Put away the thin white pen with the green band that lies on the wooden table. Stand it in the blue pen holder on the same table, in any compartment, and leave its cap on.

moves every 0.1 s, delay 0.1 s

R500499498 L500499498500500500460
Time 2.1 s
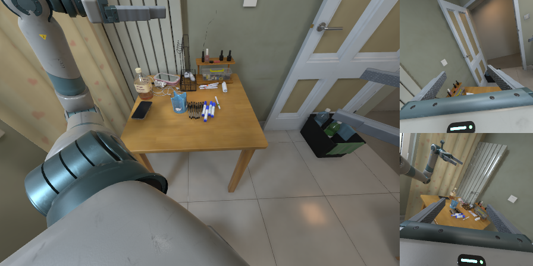C549 R579546322431507572567470568128e628611226 L464515388584507553550527418128e388592350

L503503501500499500460
L507509505499498500460
L513520513497496500460
L520530520495494501460
L527540525494491501467
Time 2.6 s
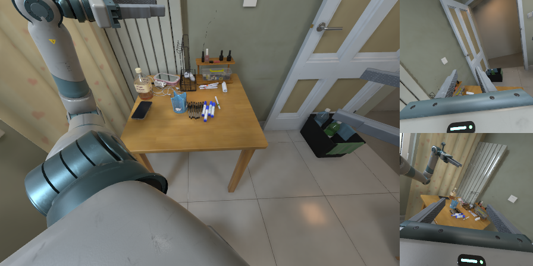C549 R578546322431507572567470568128e628611226 L467519392583508556552526419046e389594349

L532546528492488501500
L534551528491486501500
L536552527489484501500
L536553524488483501500
L537553522488481501500
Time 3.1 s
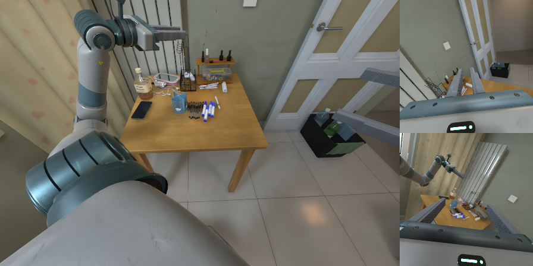C549 R578546322431507572567470568128e628611226 L481541404570518569567516427023e391600347

L535551519488481502500
L532546516488482502500
L529543513488483501500
L527542511488484501500
L526543510488483501500
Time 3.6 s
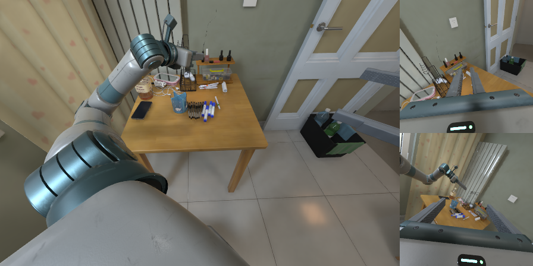C549 R578546322431507572567470568128e628611226 L496562413550533580584505446023e394592355

L528544509488482502500
L530546508487482502500e572524525
L532548506487481502500e567513523
L531549504487481502500e557502520
L529550502487480502500e551493519
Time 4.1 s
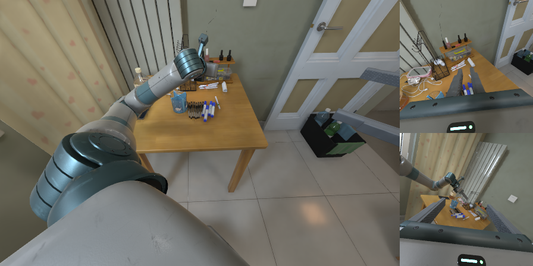C549 R578546322431507572567470568128e628611226 L508583417526550583596499470023e419597366

L528552501486481502500e548491516
L527555500486481501500e545490514
L527558500486481501500e544492511
L524560499487482501500e539492509
L520561499489484501500e534491507
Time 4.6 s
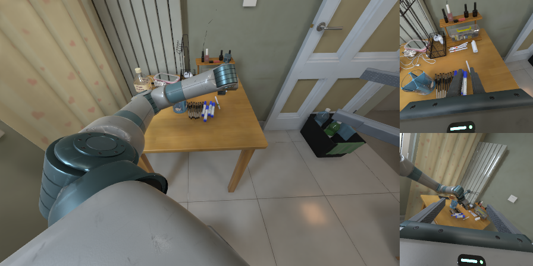C549 R578546322431507572567470568128e628611226 L520608419501567574600498500023e439594373

L515555500492489501500e521492505
L510547500e510491504
L505535500e502492503
L502524500e499494502
L500513500e499497501
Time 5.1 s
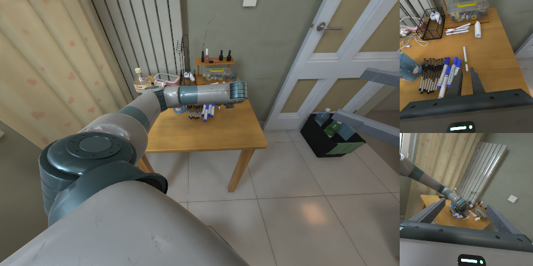C549 R578546322431507572567470568128e628611226 L526629419491573568599501513023e448590376

hold
L500501499
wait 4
L500498498
hold
hold
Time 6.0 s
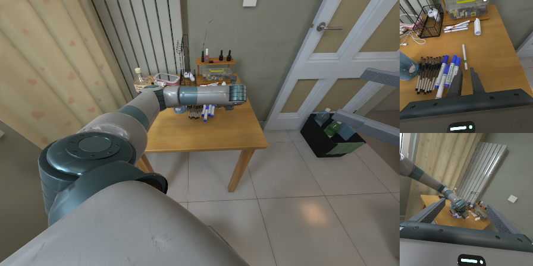C549 R578546322431507572567470568128e628611226 L526632419491573568599500513023e447589376

hold
L499502504e501494502
L498506509500499500500e500489504
L497512516e499486505
L497516520e499488504
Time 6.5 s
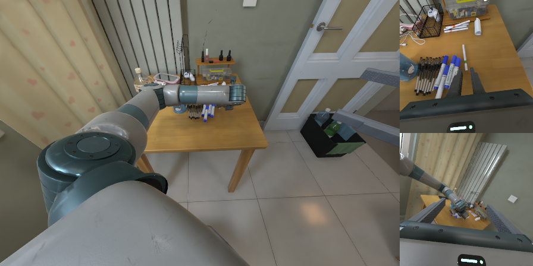C549 R578546322431507572567470568128e628611226 L526633421491573568599500513023e447588377

L496517520e499493502
L497515517
L498511511
L499508507
L499504503
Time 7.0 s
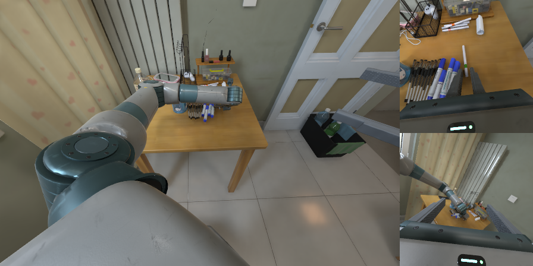C549 R578546322431507572567470568128e628611226 L525640428491573567599500514023e446585377

hold
hold
hold
L500499499500500500477
hold
hold
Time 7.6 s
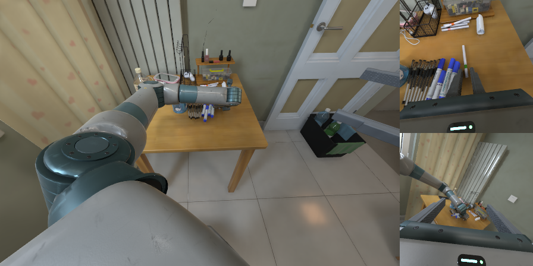C549 R578546322431507572567470568128e628611226 L524641429491573567599500513014e446585377

hold
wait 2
L499493499500499497500
L499487499499497493500
L496478499498494488500
L494471499497491485500
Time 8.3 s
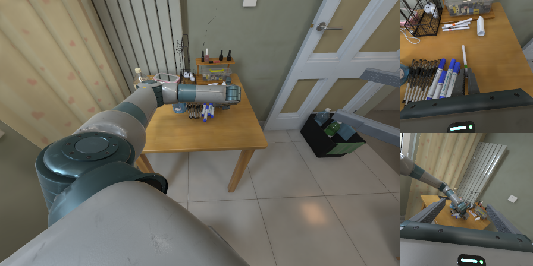C549 R578546322431507572567470568128e628611226 L524639429493574567599495516009e445585377

L490465499497489482500
L488463499496488481500
L485463499496488481500
L483464499495487481500
L480464499495487481500
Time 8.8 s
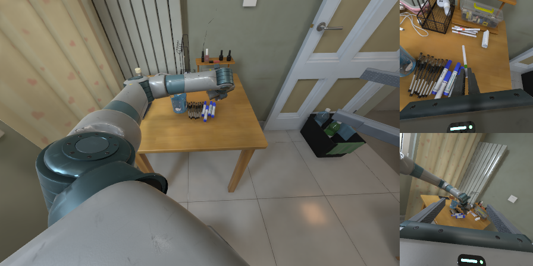C549 R578546322431507572567470568128e628611226 L520624429503578562590471532009e435581377

L477465499494486481500e469484496
L474466499494486482500
L473467498494486482500
L471469498494486482500
L470470498494486482500
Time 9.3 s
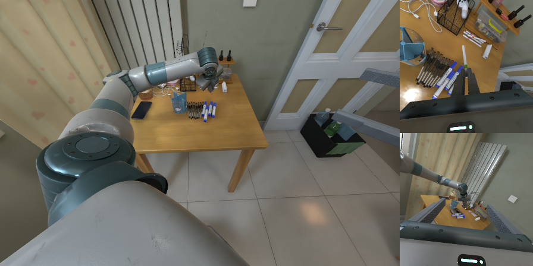C549 R578546322431507572567470568128e628611226 L509610429513581557570452553009e421574375

L468472498493486483500
L467473498493486483500
L467474498493485483500
L467475498493485483500
L466477497492486483500
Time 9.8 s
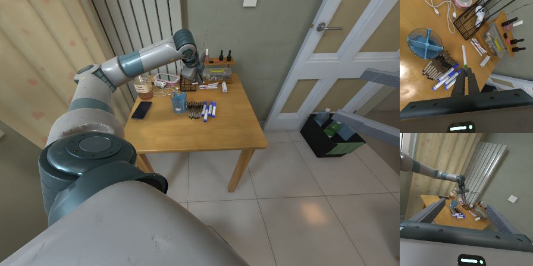C549 R578546322431507572567470568128e628611226 L494598428524582553538442572009e400565367

L466478498492486483500
L466480498492486483500
L467482498492486483500
L467484497492486483500
L468485497491486483500
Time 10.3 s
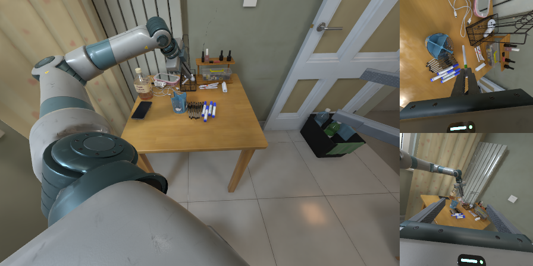C549 R578546322431507572567470568128e628612226 L481590428533581549510445583009e387556358

L470487497491487483500
L471488497490487482500
L473491497490487482500e476478471
L474492497490487483500e480480473
L476494497489488483500e483485476
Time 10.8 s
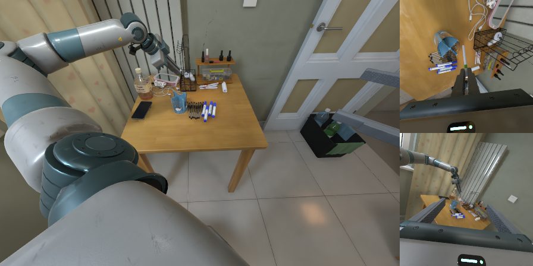C549 R578546322431507572567470568128e628612226 L468586427544577546479459589009e373543344

L478496497489489483500
L481497497488489483500
L483498497488489483500
L486500497488490484500
L489501498489491485500
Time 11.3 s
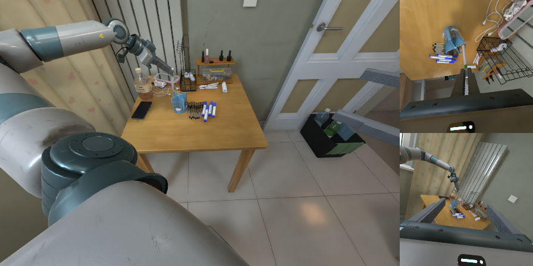C549 R578546322431507572567470568128e628612226 L459585426556572541456483588009e367537334

L493501498491494488500
L495500498494496492500
L497500498496498496500
hold
hold
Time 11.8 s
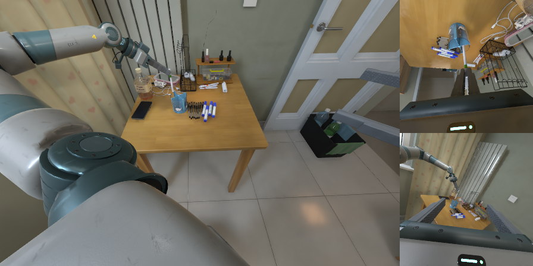C549 R579546322431507572567470568128e628612226 L457586426563568538448500586009e365536331

hold
L502504498
L503511499
L503522499
L501530499
L500536498
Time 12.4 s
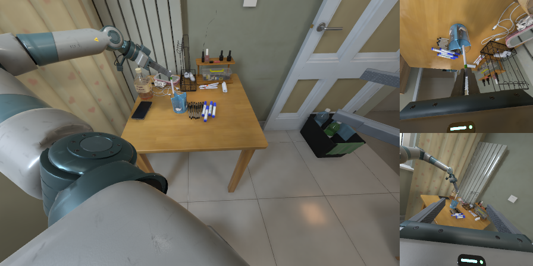C549 R579546322431507572567470568128e628612226 L457589426563568538448500586009e365537332

L500539498e502508505
L500538498e503510507
L500535499
L500529499
L500523499
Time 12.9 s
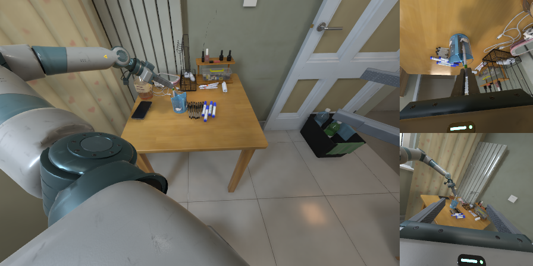C549 R579546322431507572567470568128e628611226 L457606426563568538448500586009e366540334

L500516498
L500510498
hold
L500501499
hold
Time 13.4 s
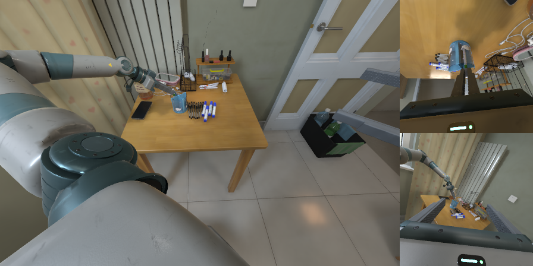C549 R579546322431507572567470568128e628611226 L457613426563568538448500586009e367541335

hold
hold
L500498499500500500540
L500498499500500500540
L500498499500500500540
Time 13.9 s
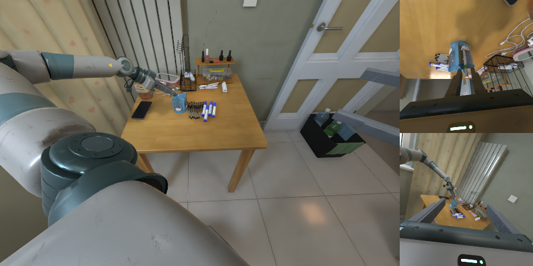C549 R579546322431507572567470568128e628611226 L457614426563568538448500586042e367541335

L500498499501500500526
hold
hold
L499498498
L497491496
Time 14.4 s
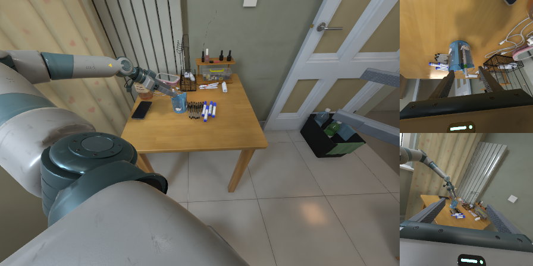C549 R579546322431507572567470568128e628611226 L457614426563568538448500586075e367541335

L493482494
L487468490
L481457487e487488476
L478451485e486488473
L479451486e488489475
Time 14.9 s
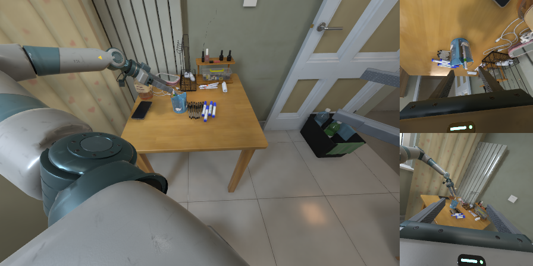C549 R579546322431507572567470568128e628611226 L452602423563568539448499585075e364537330

L483461489e492491482
L488473492e495495488
L494485495
hold
L500497498
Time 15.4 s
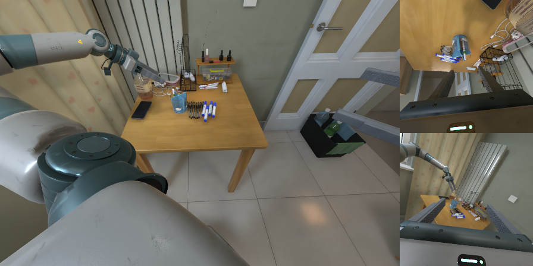C549 R579546322431507572567470568128e628611226 L446589420563568538448499585075e360533322

hold
hold
hold
hold
hold
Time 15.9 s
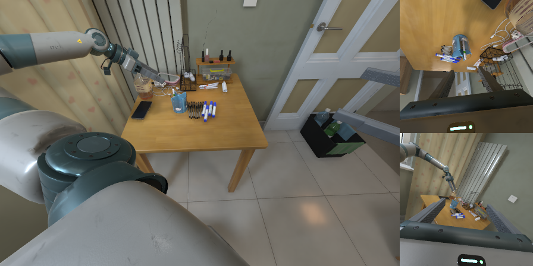C549 R579546322431507572567470568128e628611226 L446589420563568538448500586075e360533321

hold
hold
hold
hold
hold
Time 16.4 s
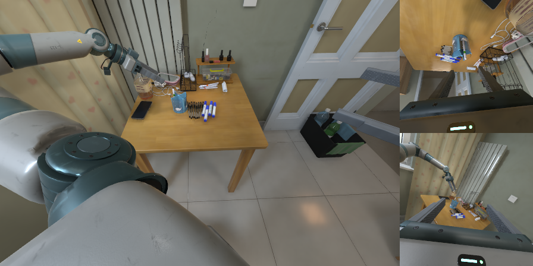C549 R579546322431507572567470568128e628611226 L446589420563568538448500586075e360533321

done
